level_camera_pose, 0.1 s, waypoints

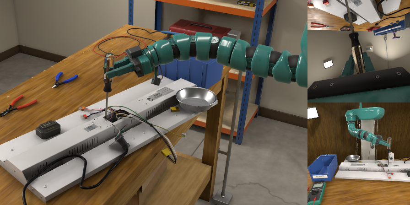R -118 582 1219, -91 26 -31, 34 4 -94, 25. Camera 808, 2 49 87, 100 -3 0
R471646555409526469534504406025

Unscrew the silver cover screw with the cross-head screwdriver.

R471647554410527466536505407000
